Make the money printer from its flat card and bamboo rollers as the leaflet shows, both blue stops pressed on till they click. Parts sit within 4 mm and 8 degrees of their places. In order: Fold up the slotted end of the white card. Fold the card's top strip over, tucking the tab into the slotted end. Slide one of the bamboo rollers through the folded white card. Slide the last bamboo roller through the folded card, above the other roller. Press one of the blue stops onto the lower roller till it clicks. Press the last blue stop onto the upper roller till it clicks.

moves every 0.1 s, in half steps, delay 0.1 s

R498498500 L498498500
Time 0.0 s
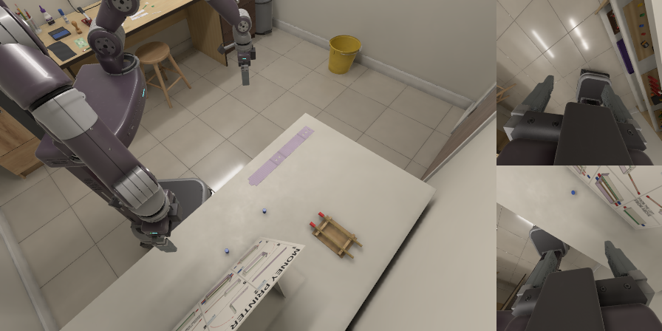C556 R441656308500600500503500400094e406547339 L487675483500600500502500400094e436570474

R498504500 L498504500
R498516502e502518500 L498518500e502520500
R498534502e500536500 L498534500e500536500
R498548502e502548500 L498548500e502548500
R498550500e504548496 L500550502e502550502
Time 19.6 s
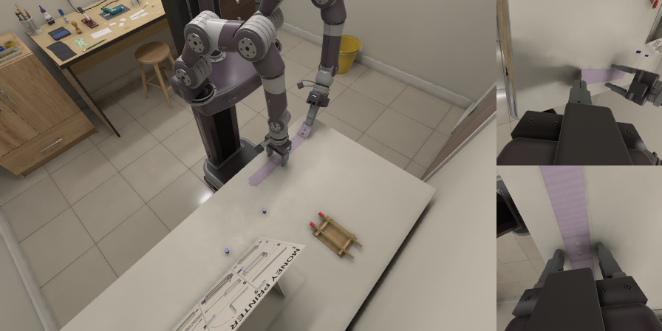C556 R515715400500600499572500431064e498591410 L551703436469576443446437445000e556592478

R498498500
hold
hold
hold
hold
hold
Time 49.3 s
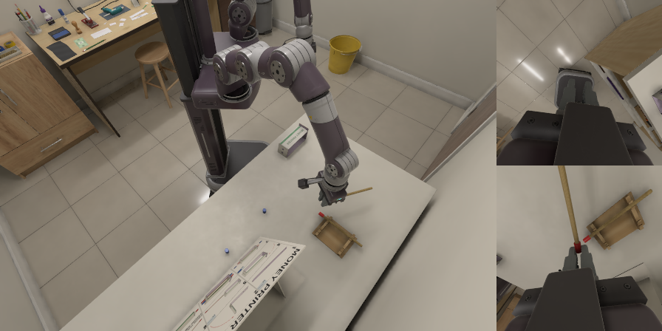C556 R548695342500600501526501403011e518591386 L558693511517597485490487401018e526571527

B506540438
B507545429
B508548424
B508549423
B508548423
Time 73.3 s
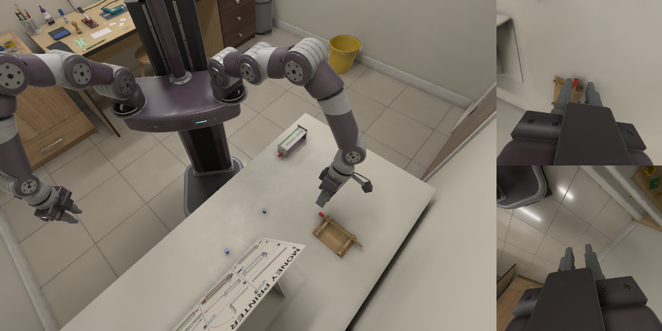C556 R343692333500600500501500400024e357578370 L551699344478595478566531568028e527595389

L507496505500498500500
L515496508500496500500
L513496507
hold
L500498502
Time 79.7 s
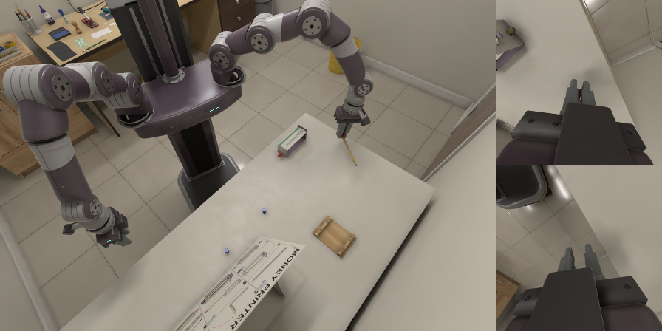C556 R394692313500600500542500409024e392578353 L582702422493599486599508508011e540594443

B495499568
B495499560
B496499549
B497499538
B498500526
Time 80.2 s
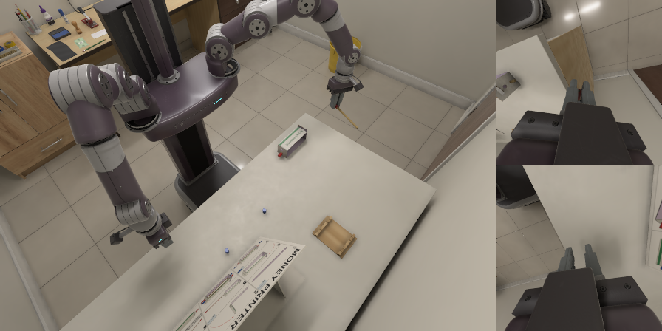C556 R425692313500600500562500422024e414578351 L583702462497599485595508531011e537594473

B499500513
hold
hold
hold
hold
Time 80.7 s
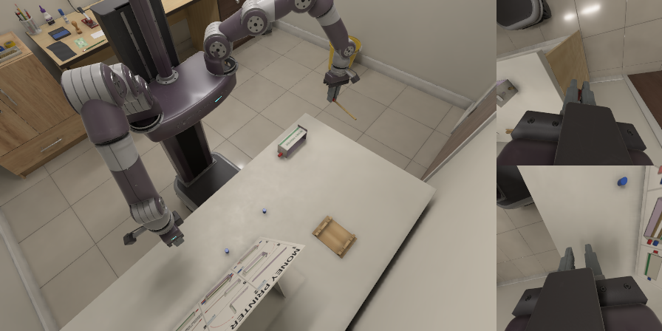C556 R432692313500600500566500425024e419578351 L582702470497599485593508535011e535595478

hold
R510500515498506502494 L498498500500506500500
R522504534497514506500 L498498500502510498500
R538506554495524511500 L498498500502516498500
R550508569493532513500 L498498502502520498500
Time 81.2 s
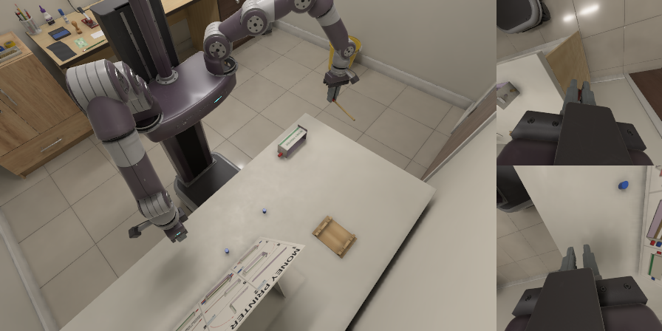C556 R434693317497600498560501420018e421577352 L581702470497599486595507531011e535594478

R557510580489536511500 L498498502502524498500
R559510584485536510500 L498498500502528498500
R559512584483536506500 L496498500504530498500
R561512584480538504500 L496498500504532498500
R561512582480536498500 L498498500504532496500
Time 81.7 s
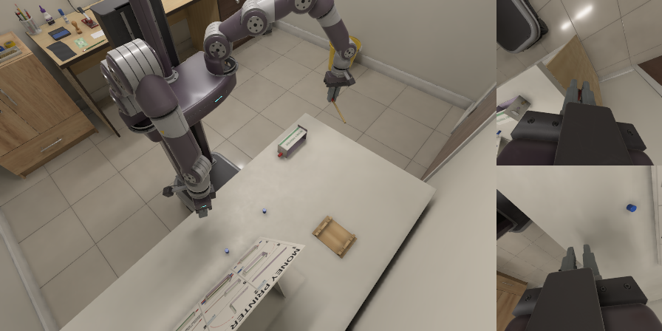C556 R450696338486598488533493406018e437576364 L581702470496599489600505507011e535594477

R563510582477536494500 L498498500504532496500
R563510582477534490500 L496498500504530498500
R563512582476534486500 L496498500504530498500
R565512582478532480500 L498498498504532498500
R565510582479532476500 L498496498504532496500
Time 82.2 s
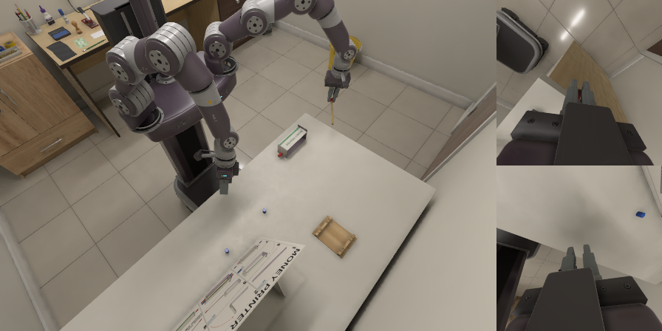C556 R467699359486595471502471404018e450579384 L581702470496600493598502479011e535594475

R567510581481530472500 L496496500502530496500
R567510581483528470500 L496498500502530496500
R569510583488528465500 L498498500504532498500
R569510583492528461500 L498498500504532498500
R569510583496526458500 L496498498504530498500
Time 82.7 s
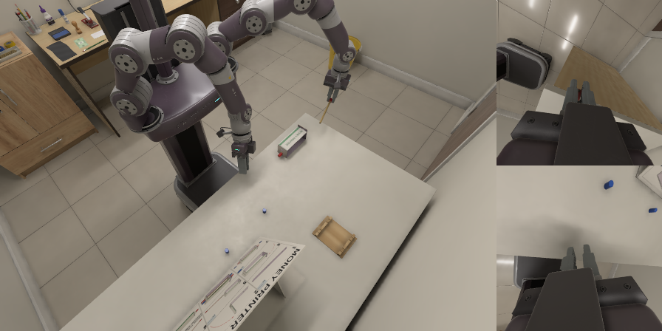C556 R485702381502591458469461413018e455585405 L581702470498600497588501452011e535594474

R569510585502524458500 L496500496504530496500
R571510585507524457500 L493506495504528496500
R571510585511524457500 L491512493502524498500
R567508583516520458500e502530540 L489516491502516500500
R563508578518518462500e500528534 L489516491e503508494
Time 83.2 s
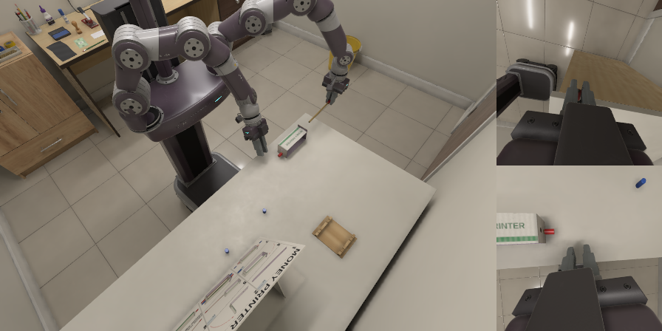C556 R503705403525587458440480423018e455594419 L580704469500600500573500432011e535594472

R547506559515514470500 L489514493
R532502539512510481500 L491508495
R516500518507504489500 L494502497
hold
hold
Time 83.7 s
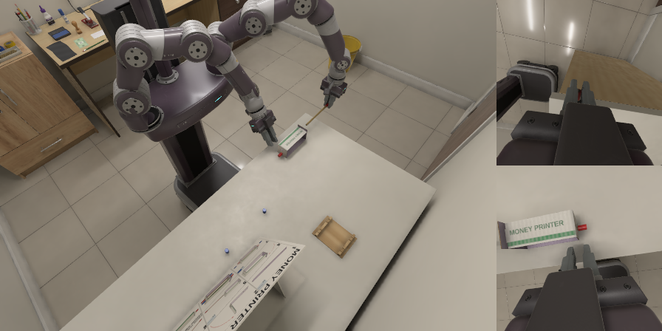C556 R512707415538585463431500427018e454599425 L579707467500600500572500431011e535595471

L498498500
R498498500
hold
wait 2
R507506489
R516514480
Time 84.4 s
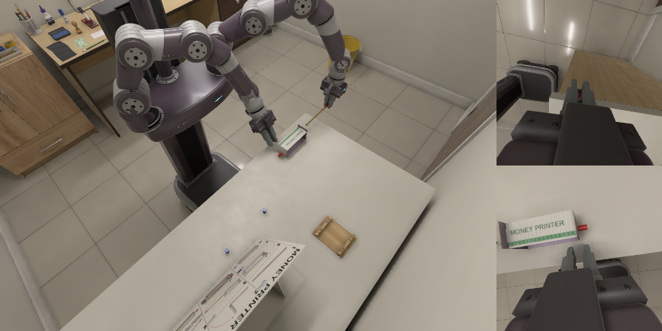C556 R513707414538585464431500427018e454599425 L579707467500600500572500431011e535595471

R520516476
R516510480
R509504489
R502500498500500498500
hold
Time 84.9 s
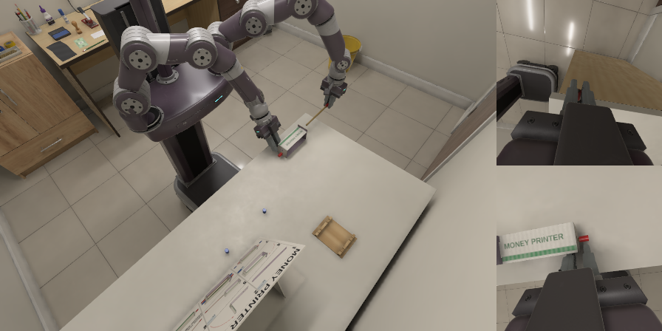C556 R517710410538585464431500428018e457603422 L579707467500600500572500431011e535595471

hold
R496498498500500500482
hold
hold
R498498500
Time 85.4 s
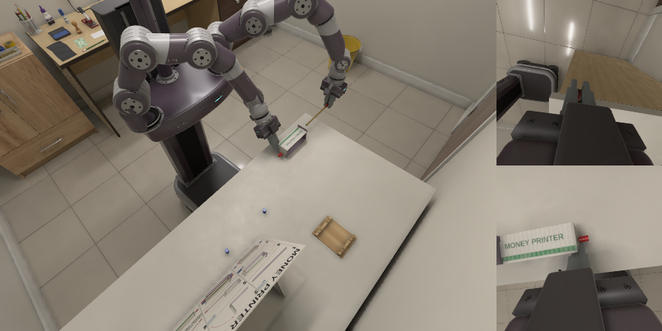C556 R517710410538585464431500428000e457603422 L579707467500600500572500431011e535595471

hold
hold
hold
hold
R498500500
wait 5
L493500491
L488502481500502498500
L483504476
L483504476
L484502480500502500500
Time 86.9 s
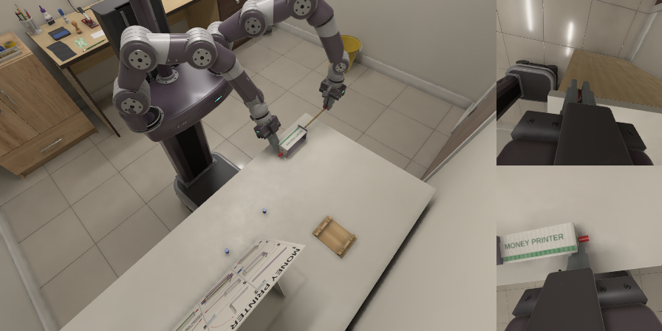C556 R517710410539585463431500428000e457603422 L577708464501600500572500430011e535595469

L486500483
hold
hold
hold
hold
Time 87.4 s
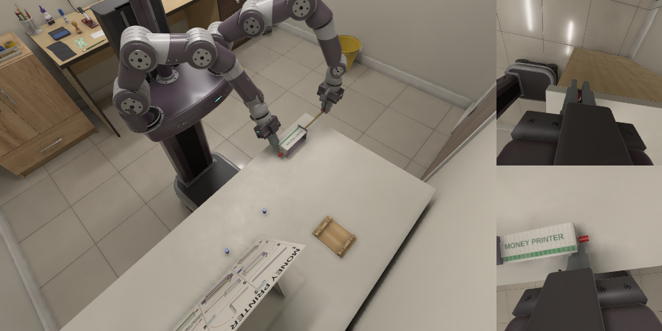C556 R517710410538585463431500428000e457603422 L575709461500600500571500430011e534595466

L496498496
L495498492
L493498493
L493498495
L491498495
L493498495
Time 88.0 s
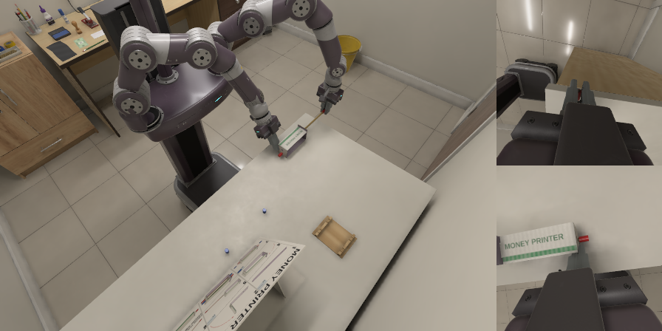C556 R517710410538585464431500428000e457603422 L574709459500600500571500430011e534594466

hold
hold
hold
L487496487
L473496475
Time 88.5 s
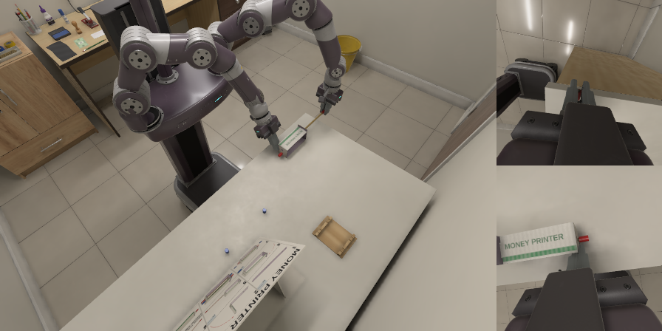C556 R517710410538585463431500428000e457603422 L573709459500600500571500430011e534594465

L462496466
L458498460
L455498457
L457498456
L457498456
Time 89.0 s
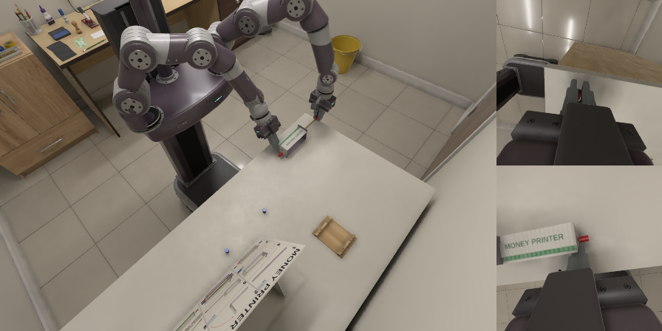C556 R517710410539585463431500428000e457603422 L564709449501600501571500430011e530591459

L457496458
L464496466
L473498475
L482498486
hold
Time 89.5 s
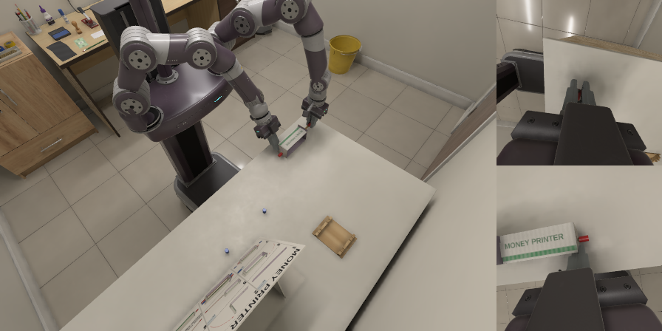C556 R517710410539585464431500428000e457603422 L555709440501600500571500430011e526589452

hold
hold
hold
L500498500502500500500
hold
hold
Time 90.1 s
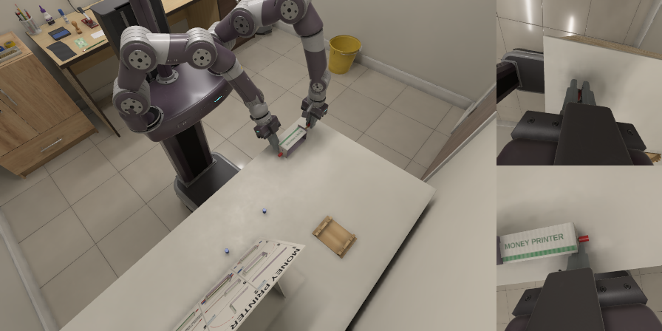C556 R517710410538585463431500428000e457603422 L555709440500600501571500430011e526589451

hold
L496498498
L493498495
L491498493
L489498493
L489498493
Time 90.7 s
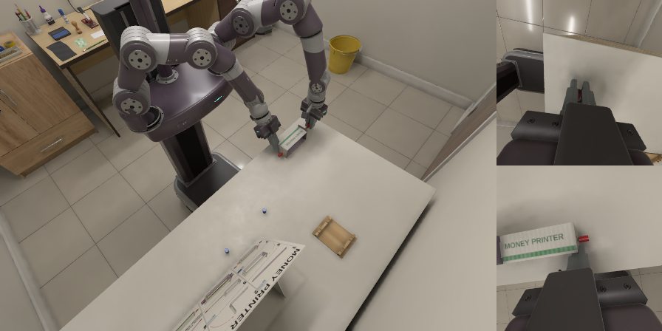C556 R517710410538585463431500428000e457603422 L554709439500600501571501430011e526589450

L491498493
L491498493
L491498493
L491498493
L491498493
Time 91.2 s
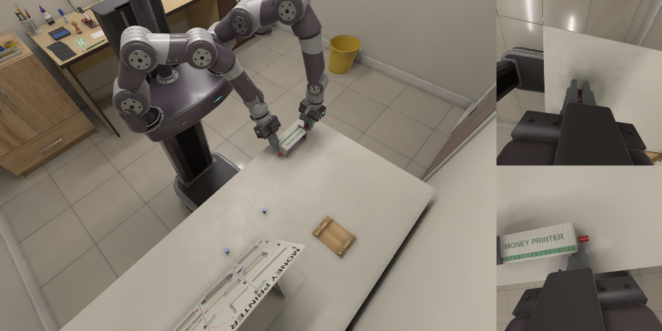C556 R517710410538585463431500428000e457603422 L552709437500600501571500430011e525588449

L491498495
L493498495
L493498495
hold
hold
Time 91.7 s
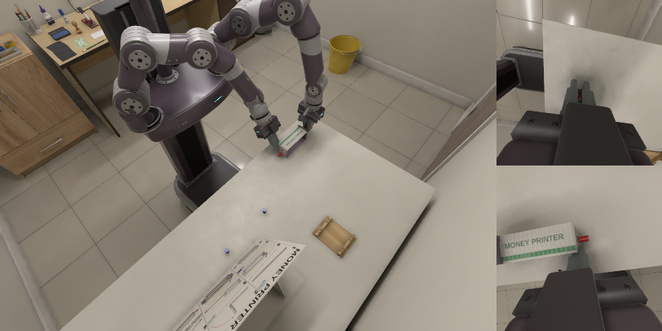C556 R517710410538585463431500428000e457603422 L551709435500600501571501430011e524588448

hold
L496498498493500507508
L491500495485500514500
L491500493480500518500
L491500491478500520500
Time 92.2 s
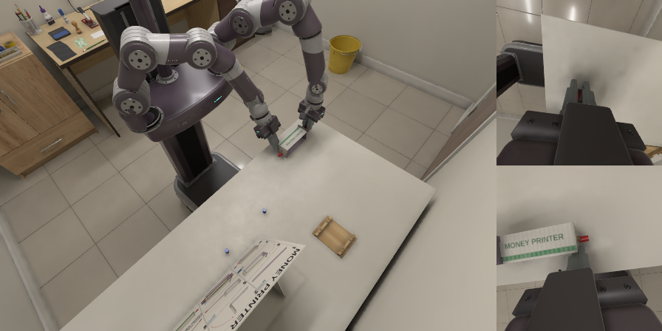C556 R517710410538585463431500428000e457603422 L550709435492599493571500430011e526589450

L491498491478500518500
L493498491482500516500
L493498495489500509500
hold
hold
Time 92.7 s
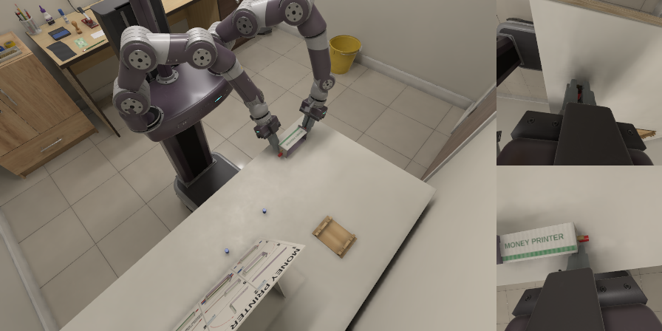C556 R517710410538585463431500428000e457603422 L549709433481596481571499429011e529592455

hold
hold
R498500500500500500518 L498498500500500500513
hold
hold
hold
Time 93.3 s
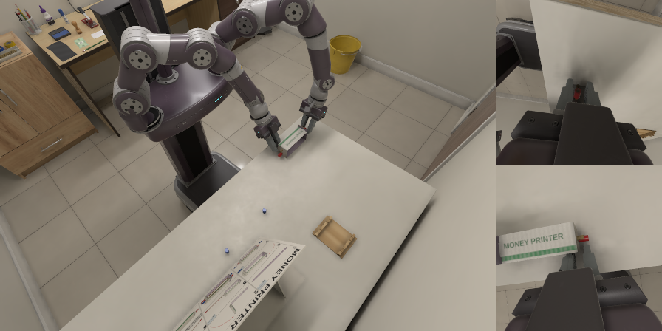C556 R517710410538585463431500428018e457603422 L549709433481596481571500430024e529592455

hold
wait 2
R494496503 L503482506500500500506
R491494507 L509466509500498502500
R487492509 L511448491490490505500
R483490512 L508440461479478512500
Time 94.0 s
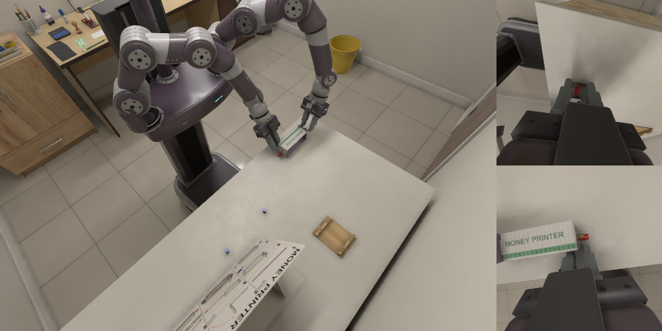C556 R516709411538585463431500428018e457603423 L550705434481596480572500430030e529590456

R481486514 L502442427470468517500
R482482516 L496450404462462520500
R483476514 L493452392460458518500
R485468512 L494456390458454517500
R489464507 L494466390459452514500
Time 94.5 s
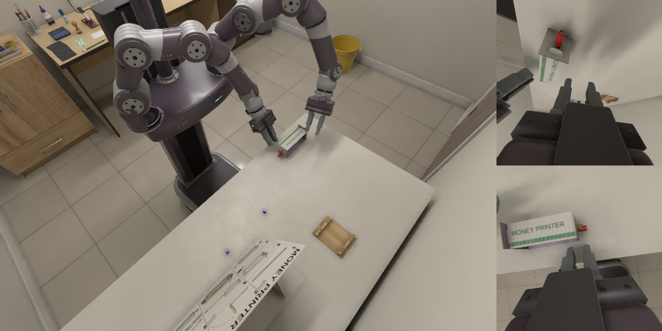C556 R512705414539585463431500428018e454599425 L550691413479582447590495457030e527586456

R494464503 L498480390459450512500
R498466500 L500492389463448510500
R500470500 L501504393467446508500
R498476500 L502510401470448505500
R498480500 L503510413476452503500
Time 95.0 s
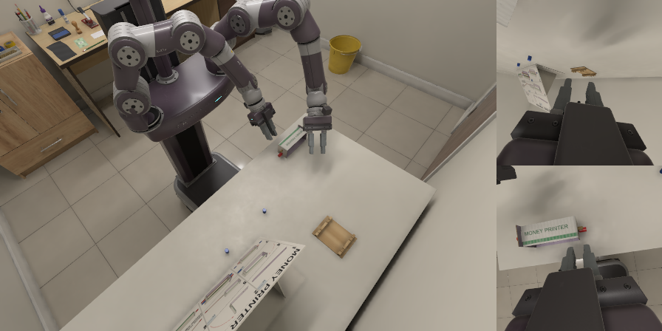C556 R511697415538585464431500428018e450592425 L551689384503559419600498502030e524591447

R498486500 L501508438484462500500
R498490498 L500506458490474499500
L498504480494486499500
R498496500
L496498500500498500500
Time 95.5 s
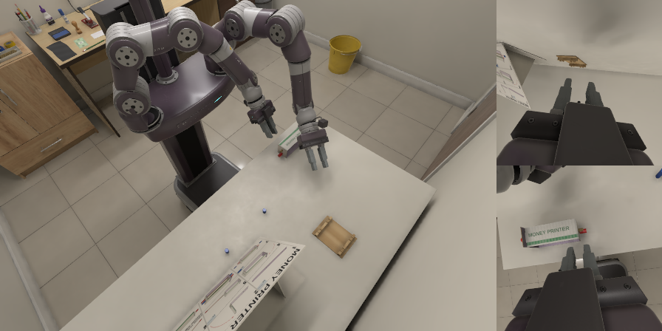C556 R512694415538585463431500428018e450590424 L552691372523550416596500526030e520597435

Le508498495
L498498498
hold
hold
B499499499
